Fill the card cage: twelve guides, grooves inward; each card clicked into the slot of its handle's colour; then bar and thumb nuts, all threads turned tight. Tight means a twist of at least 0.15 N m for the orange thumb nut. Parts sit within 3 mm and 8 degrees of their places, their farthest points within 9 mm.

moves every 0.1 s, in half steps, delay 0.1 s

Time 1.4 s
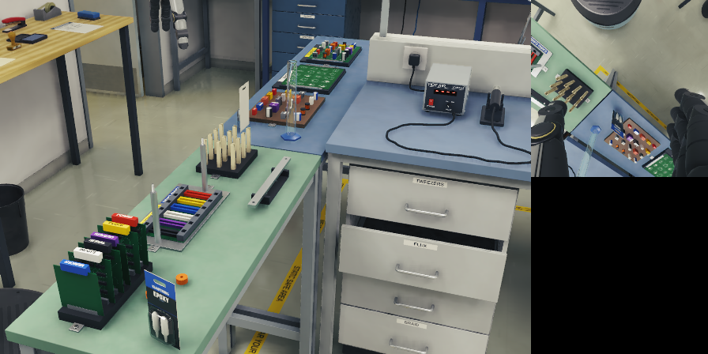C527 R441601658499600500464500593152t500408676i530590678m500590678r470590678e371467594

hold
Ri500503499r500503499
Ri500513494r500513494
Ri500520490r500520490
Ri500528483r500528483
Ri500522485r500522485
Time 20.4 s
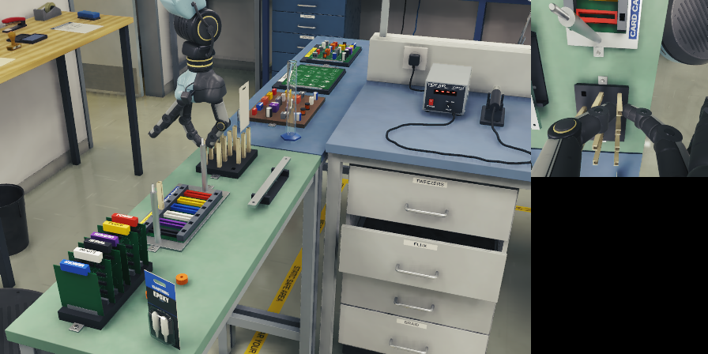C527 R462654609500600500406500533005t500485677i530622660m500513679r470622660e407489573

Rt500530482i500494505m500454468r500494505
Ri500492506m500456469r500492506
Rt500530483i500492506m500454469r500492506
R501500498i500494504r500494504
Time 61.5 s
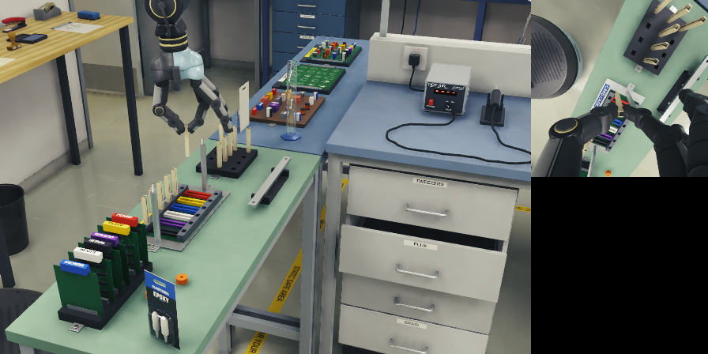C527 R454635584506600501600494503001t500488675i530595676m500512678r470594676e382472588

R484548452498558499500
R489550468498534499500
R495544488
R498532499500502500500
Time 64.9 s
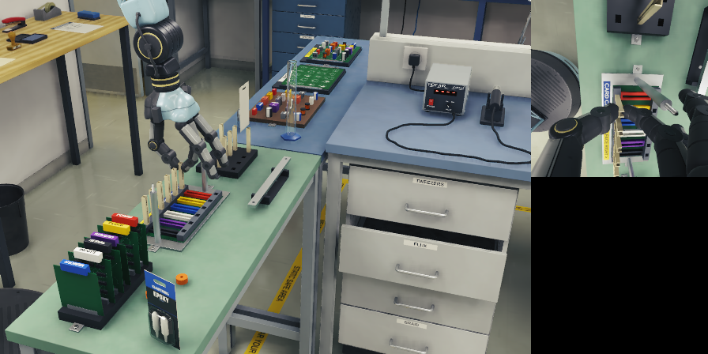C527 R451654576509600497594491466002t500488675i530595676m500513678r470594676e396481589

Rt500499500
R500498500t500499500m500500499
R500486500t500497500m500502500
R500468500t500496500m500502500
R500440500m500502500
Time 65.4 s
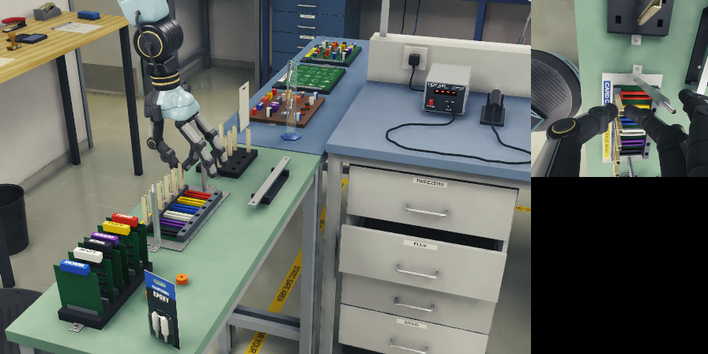C527 R451652576509600498594491466008t500485675i530595676m500516678r470594676e395480590

R503420504i500512494r500513494
R513418520499500502500t500498501i500519489r500517491
R527432540500500504500t500498501i500519489r500517490
R544456564502500505500t500498501i500516489r500516489
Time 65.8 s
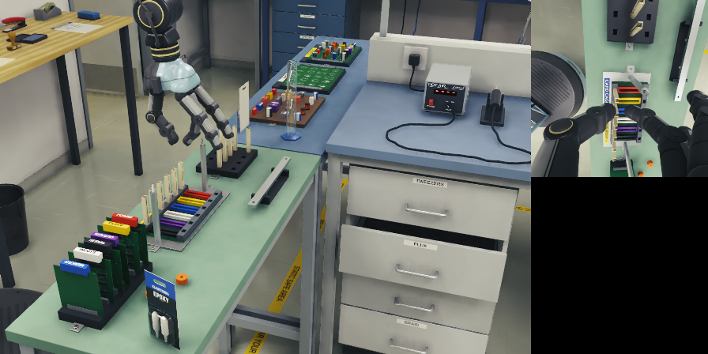C527 R453637579508600498594491466012t500482675i530608669m500518678r470607670e383473592

R556478580501500507500i500512491r500514489
R561500588503500508500i500509493r500511492
R559518588503500508500r500506495
R549540572504500506500i500502498
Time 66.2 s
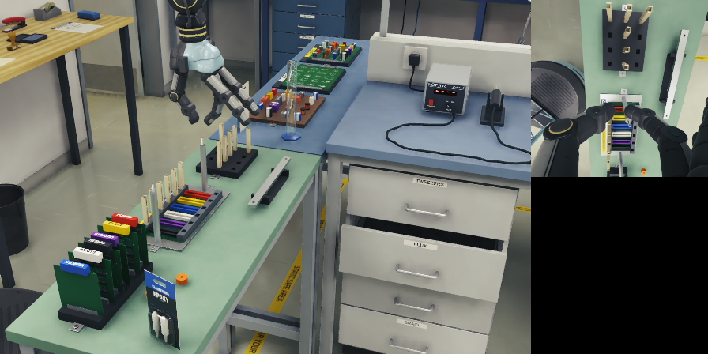C527 R464633596503600499594497466013t500481676i530623658m500518678r470623658e385475600

R538558555503500504500i500501499r500501499
R522568531i500502498
R509570513i500503497
R502556501
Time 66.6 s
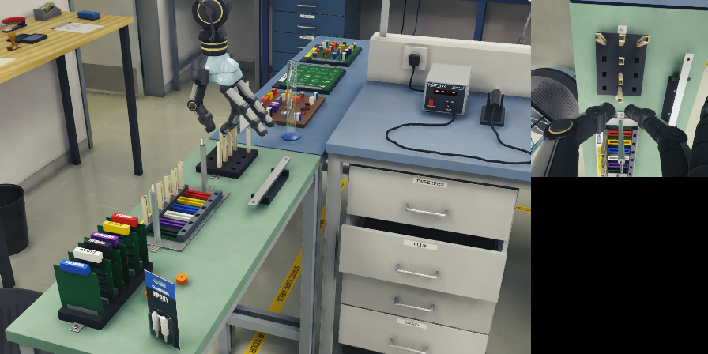C527 R471645606500600500594500466013t500481676i530622659m500518678r470624657e396485607

R499540497
R498524499i500504496
R500514500500500500500t500501500i500503497m500498500
R500508500t500504500m500495500
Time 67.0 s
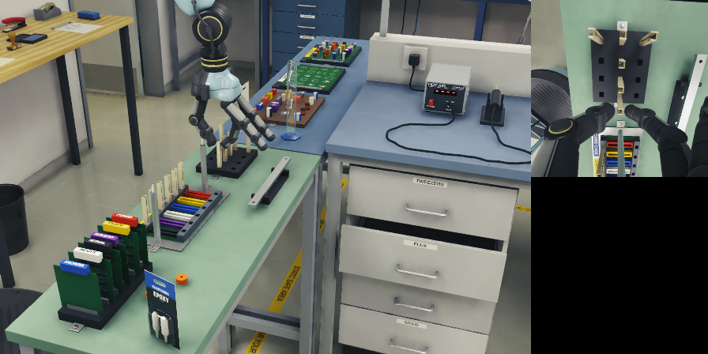C527 R471653606500600500594500466013t500481676i530622659m500518678r470624657e402490608

R498506499m500495500
Rt500504500m500495500
Rt500504500m500495500
Rt500505498i500503497m500491496r500499501
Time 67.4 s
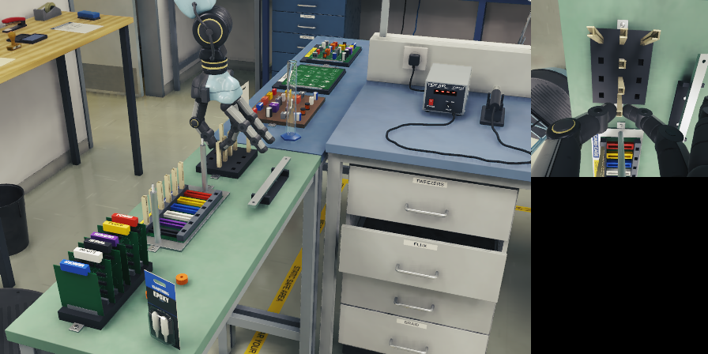C527 R471654606500600500594500466006t500484676i530621660m500513679r470624657e403491608

Rt500516492i500499500m500474486r500494505
R500498500t500526485i500496503m500460474r500493506
R500486500t500529483i500494505m500457471r500492506
R500466500i500495504r500492506
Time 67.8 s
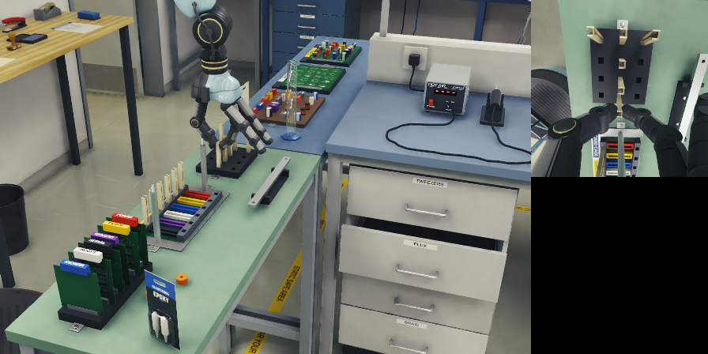C527 R471654606500600500594500466001t500487675i530615665m500511677r470619662e403491608

R500440496t500528485i500496503r500492506
R500418491t500527485i500496502r500492505
R496410480i500497502r500492505
R494412468500500500500i500498501r500492505
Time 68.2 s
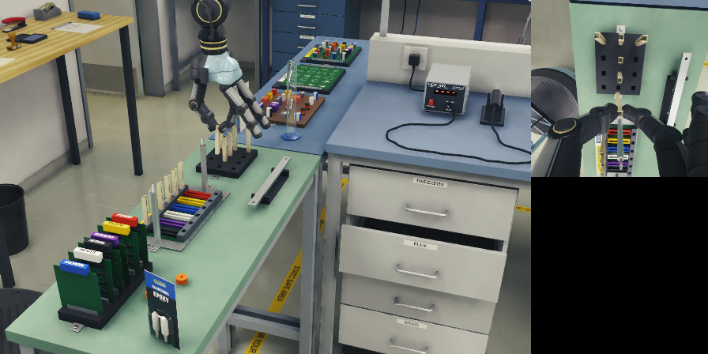C527 R471640604500600500594500466001t500487674i530609670m500511677r470609668e396484606

R491420451i500495503r500492505
R488430434498500499500i500496503r500492505
R486444417i500495503r500493504
R484456407499500497500i500498501
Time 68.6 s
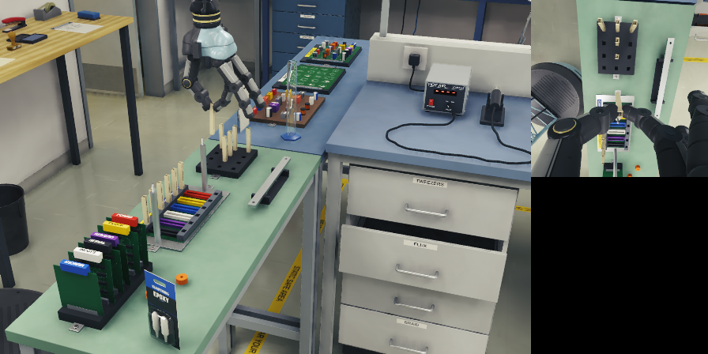C527 R469624593502600500594498466001t500487674i530606672m500511677r470600674e385475599

R484468398i500501499
R482478393499500497500i500500499
R480490392i500498501
R480498392498500499500i500496502
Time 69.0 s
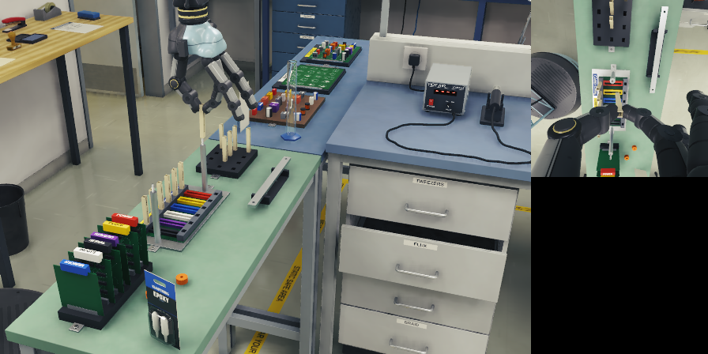C527 R465618571504600500594496466001t500487674i530604672m500511677r470597676e379470589

R480508392496500498500i500495503m500457471
R482516393497500496500
R483528400
R483542409
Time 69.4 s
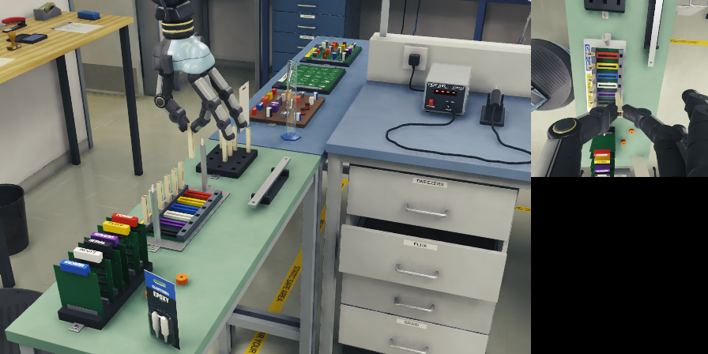C527 R461620548506600499594494466001t500487674i530599675m500511677r470597676e379469580

R487556424498500499500
R488566438
R491578455499500497500
R495584470
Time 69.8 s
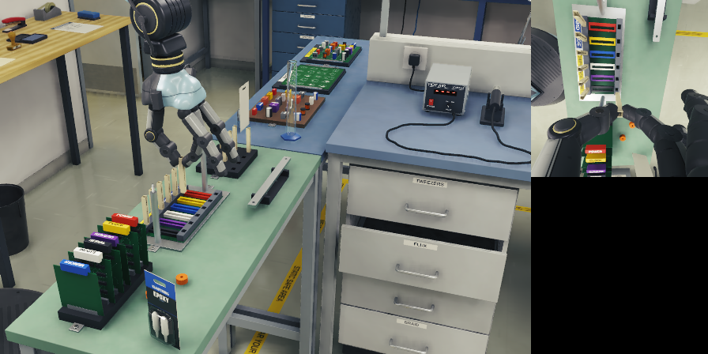C527 R458632533506600499594494466001t500487674i530598675m500511677r470597676e387474572

R496572485
R498556495498500499500
R500536500
R501522503
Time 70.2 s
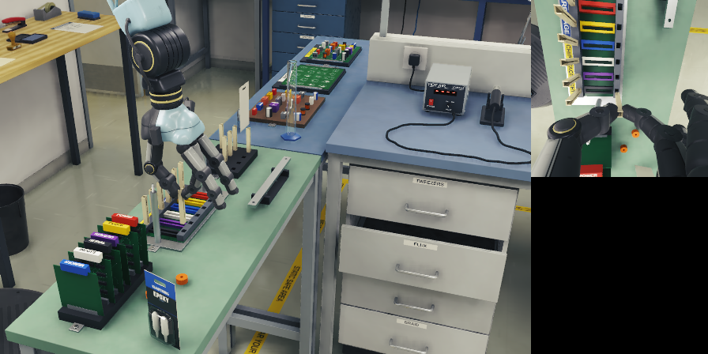C527 R457647530506600498594493466001t500487674i530598675m500511677r470597676e397481566

hold
hold
hold
R498502499
R498508499
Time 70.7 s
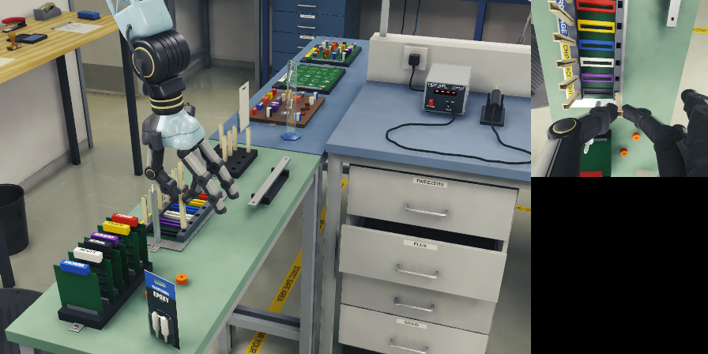C527 R457649530507600498594493466001t500487674i530598675m500511677r470597676e399482565

R498512499
R500512500
R500510500
R500510500
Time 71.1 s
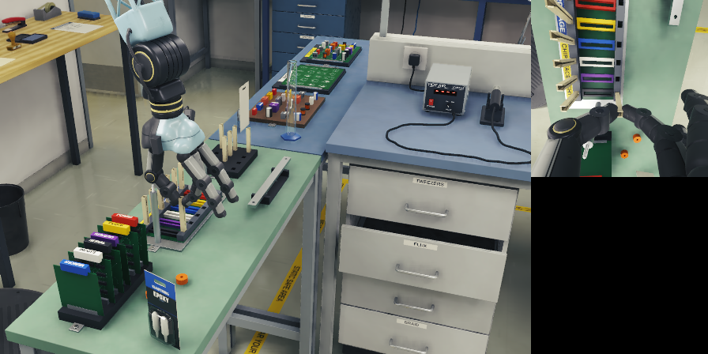C527 R457651530507600498594493466001t500487674i530598675m500511677r470597676e400483565

R501512503497500501500
R501516503
R499518502
R498520499
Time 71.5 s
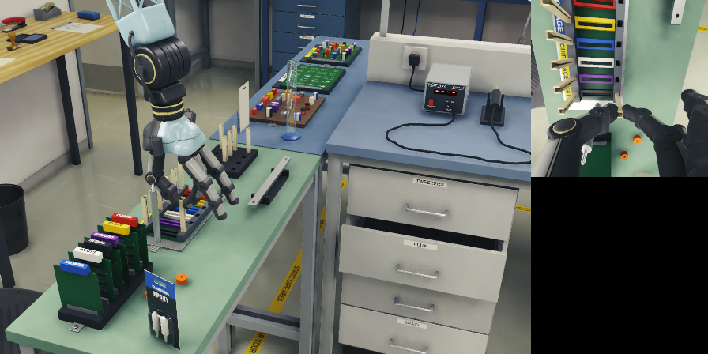C527 R458652530507600497594493466001t500488674i530598675m500511677r470597676e401484565

R498524499
R499524502
R499526502
R499526502
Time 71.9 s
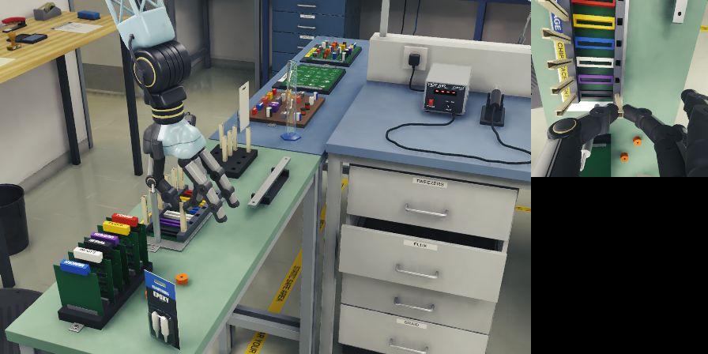C527 R457654530507600497594492466000t500488674i530598675m500512677r470597676e402485565

R497526501
R500500500
hold
hold
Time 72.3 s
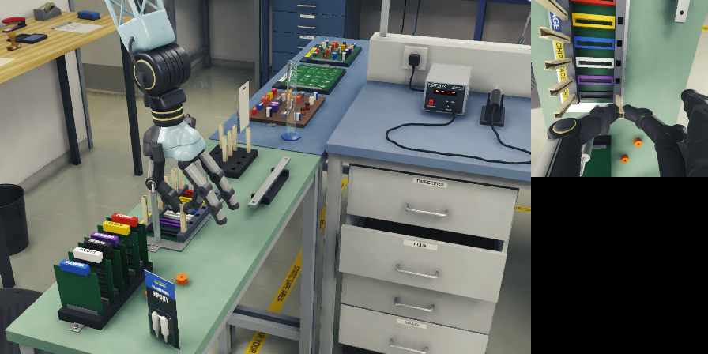C527 R457654530507600497594493466001t500488673i530598675m500512677r470597676e403486565

hold
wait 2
R497502501t500518491m500470484
Rt500504498m500492497
Rt500499500m500499500
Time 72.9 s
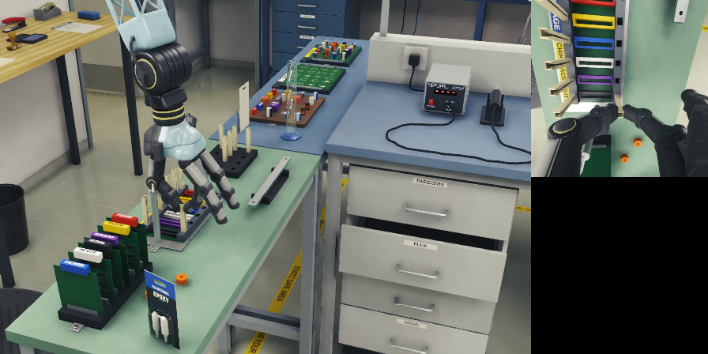C527 R458654530507600497594493466001t500488674i530598675m500512677r470597676e403486565

Rm500500499
Rt500499500m500500499
R500498500t500499500
R500486500t500498500m500501500
R500468500m500500501
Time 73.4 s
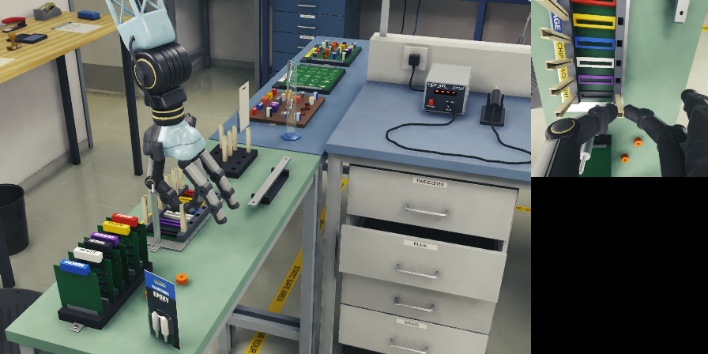C527 R457654530506600497594493466006t500485674i530598675m500515677r470597676e403486565

R499440502m500499500
R501422507i500503498m500500499r500503498
R504422527t500498501i500514491m500501500r500515491
R510436552t500497502i500520487m500502501r500517490
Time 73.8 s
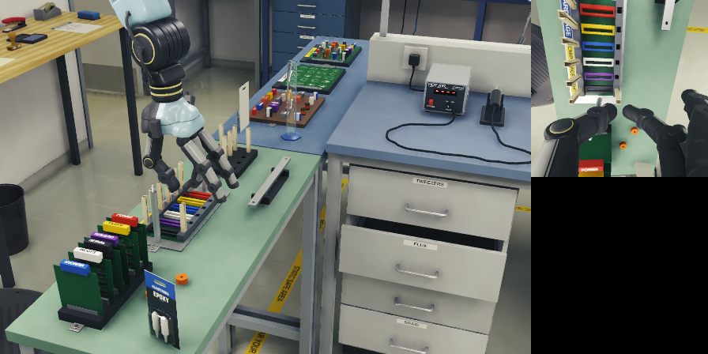C527 R458641531507600497594492466007t500484674i530599675m500515677r470598675e395479568

R516456580501500503500t500497502i500519487m500502501r500518488
R521472597t500497501i500514490r500514489
R522488607501500503500i500508494m500501500r500510492
R522496609503500504500i500505496r500507494
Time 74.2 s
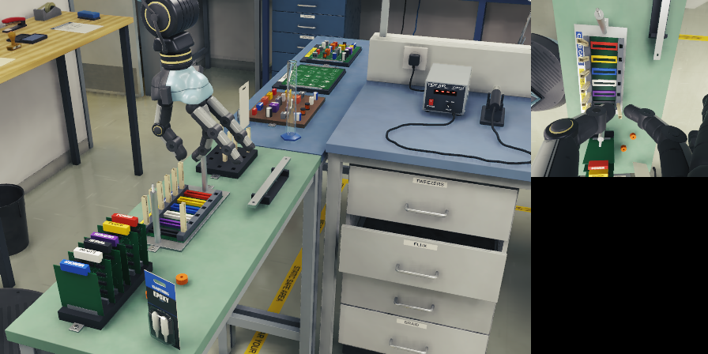C527 R461632549506600497594494466012t500481676i530621660m500517678r470619661e388475578

R522498609503500504500
R522500609503500504500
R521500611
R522502609503498504500
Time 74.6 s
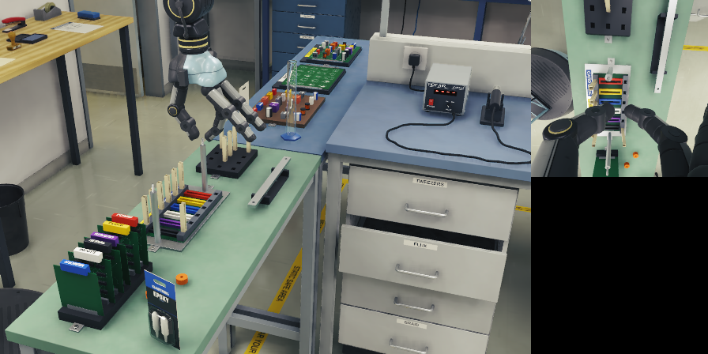C527 R466632572503600498594496466013t500480676i530624657m500517678r470624657e388476590

R521502606
R521506606503500504500
R520514608
R522524605501500503500
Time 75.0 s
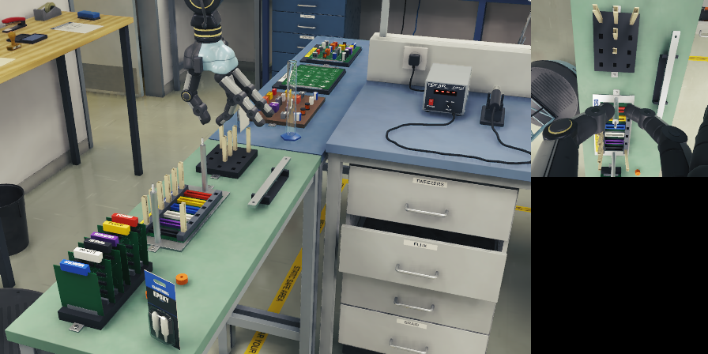C527 R470633595501600499594499466013t500480676i530624657m500517678r470624657e390478600

R518538589
R513552569
R508562542
R504566520
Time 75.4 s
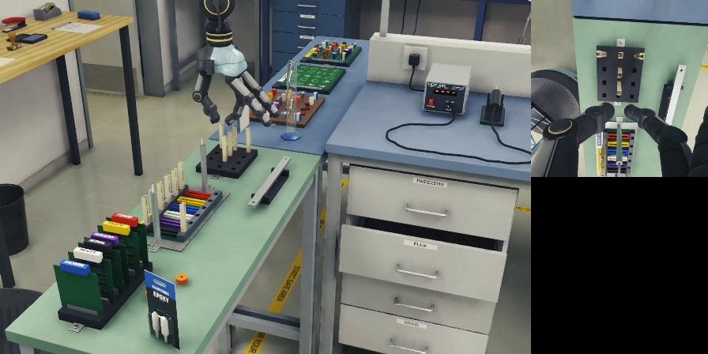C527 R474642612499600499594500466013t500480676i530624657m500517678r470624657e395485611

R502554505503500499500
R500538500
R499524497
R500516500t500501500m500499500
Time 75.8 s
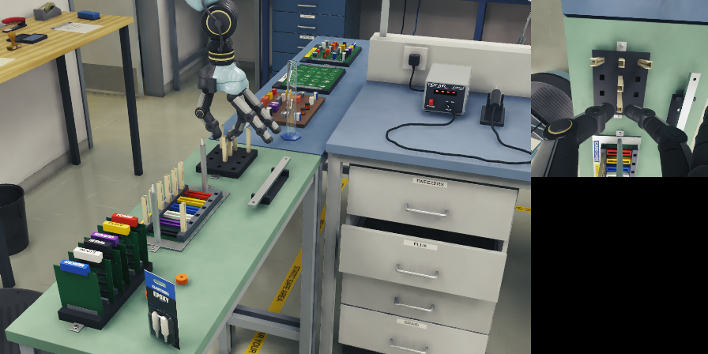C527 R474652614499600500594501466013t500480676i530624657m500517678r470624657e402492613

R500510500t500504500m500496500
R500506500
Rt500504500m500495500
Rt500504500m500495500
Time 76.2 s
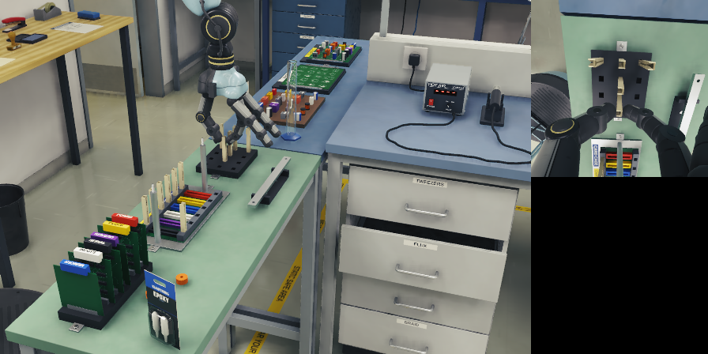C527 R474654614499600500594501466007t500483676i530624657m500514678r470624657e403493613

Rt500499500m500499500
Rt500510495i500498501m500484492r500497503
R500498500t500521489i500495504m500467481r500494505
R500486500t500530483i500493506m500457471r500493506
R500470500i500492506m500459473r500492506
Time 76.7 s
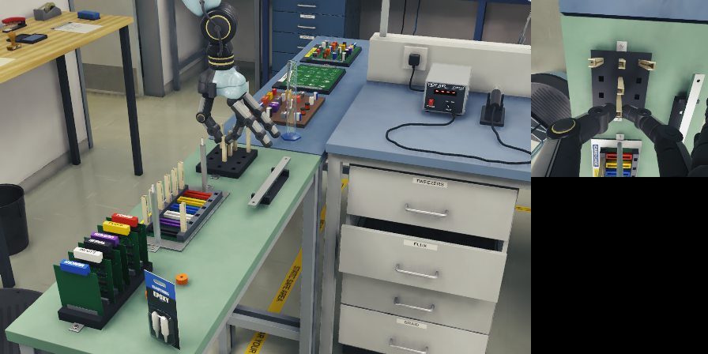C527 R474654614499600500594500466002t500485675i530622659m500511677r470622659e403493613

R499446497t500528485i500492506r500492506
R498426495i500492506r500492506
R496414482i500492505r500492505
R495414470i500492505r500492505e450456484
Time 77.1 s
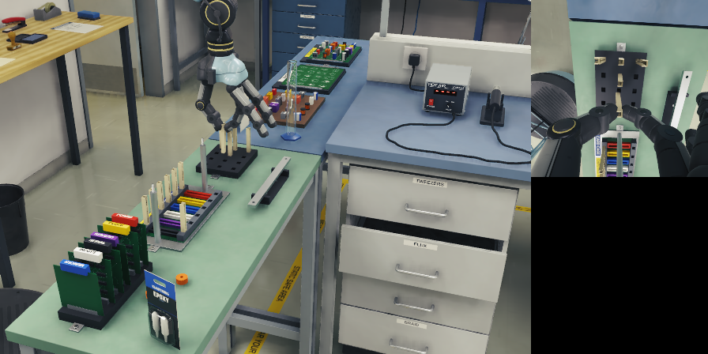C527 R474644613500600500594500466001t500487674i530613666m500511677r470613666e397487611

R494422459498500499500i500492505r500492505e453460479
R492432449i500492505r500492505e459464471
R488442434i500492504r500492504e464466464
R487452422500500500500
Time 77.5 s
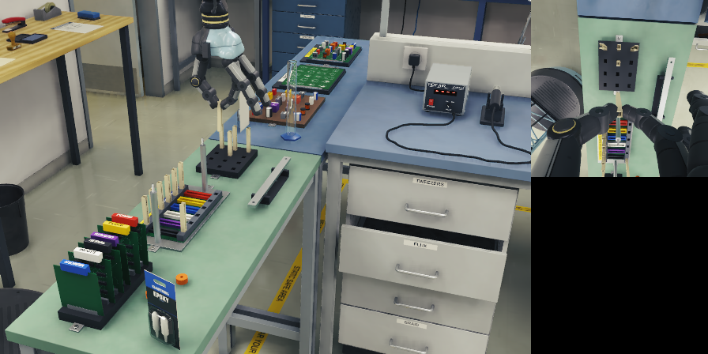C527 R472627605501600500594499467001t500487674i530603673m500511677r470603672e387478606

R484464411499500497500
R483472404i500497501r500496501
R483480400499500497500
R482490397
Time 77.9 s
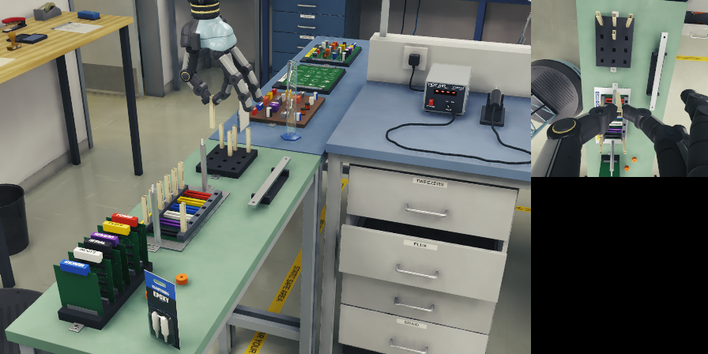C527 R469619587502600500594497467001t500487674i530597675m500511677r470597675e381472597

R482498397498500499500
R481506399496500498500
R482514402497500496500
R483522404
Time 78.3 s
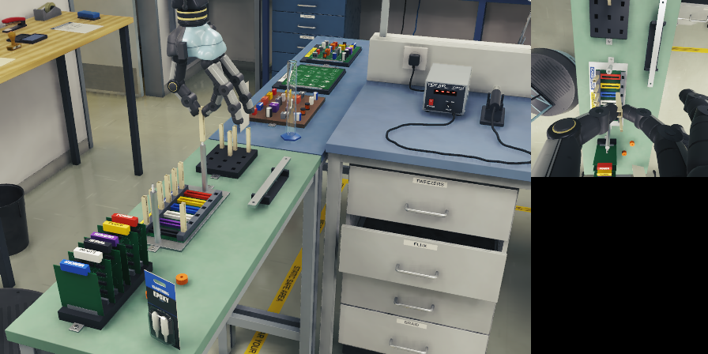C527 R465618565504600499594496467001t500487674i530595676m500511677r470594676e380470588

R484534411499502497500
R487546422
R489558437498500499500
R490568448498500499500
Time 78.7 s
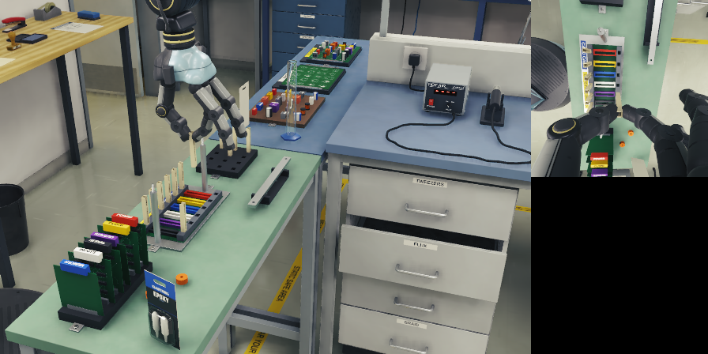C527 R462625547506600499594494466001t500487674i530595676m500511677r470594676e384472580

R493576465
R496578478
R497566487
R497548496
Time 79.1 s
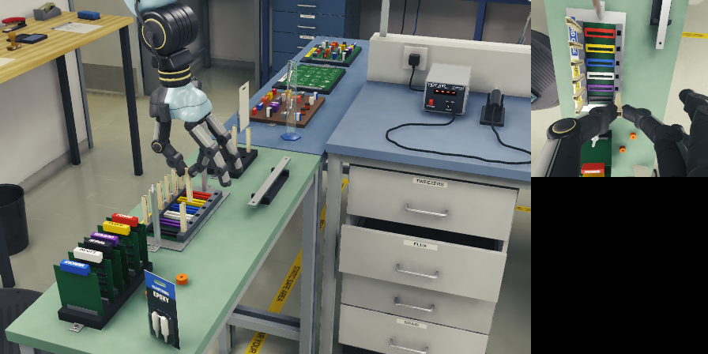C527 R460640538506600498594494466001t500487674i530595676m500511677r470594676e395479573

R500530500
R502518501
R500508500
hold
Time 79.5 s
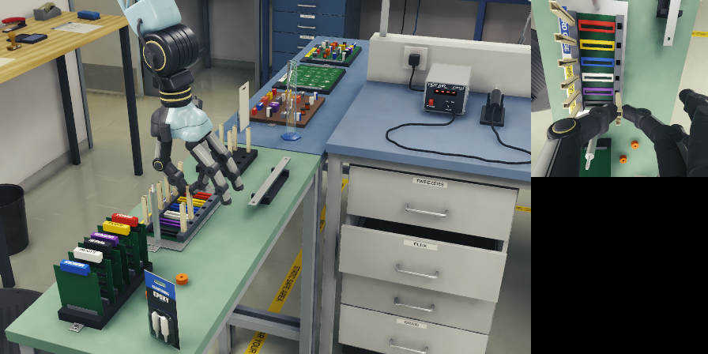C527 R460648538506600498594494466001t500487674i530595676m500511677r470594676e400483571

hold
hold
R500500500
R500504500
R497510501
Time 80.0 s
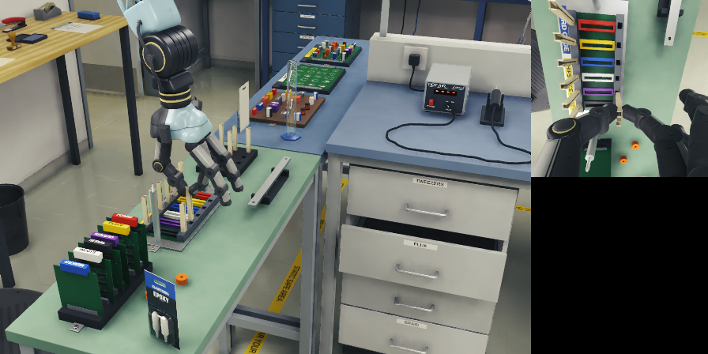C527 R460648538506600498594493466001t500487674i530595676m500511677r470594676e400483571

R498512499
R500510500
R502510501
R502512501499500502500
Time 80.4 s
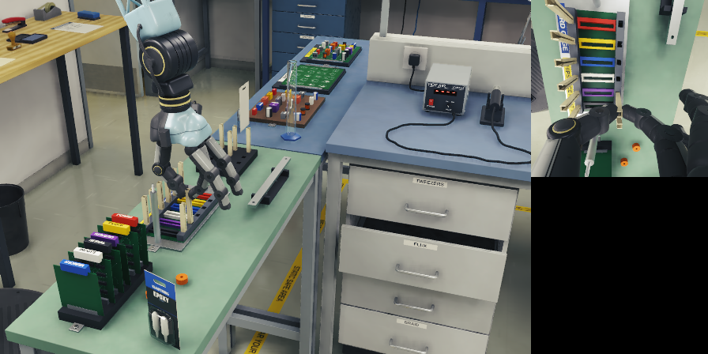C527 R460651538506600498594494466001t500487674i530595676m500511677r470594676e401484570

R502512501
R501516503
R500518500
R498520499
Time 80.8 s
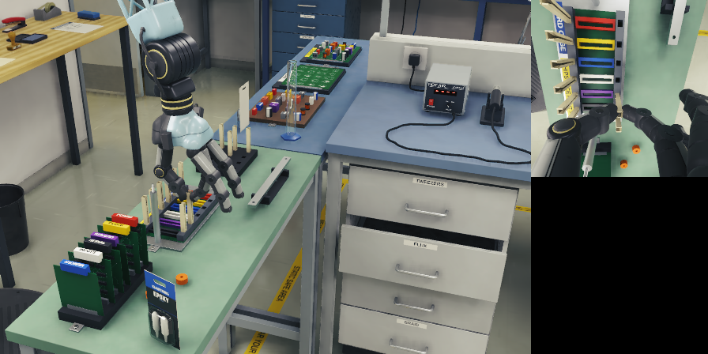C527 R460652538506600498594494466001t500487674i530595676m500511677r470594676e403485571

R499520502
R499522502
R499522502
R498522499
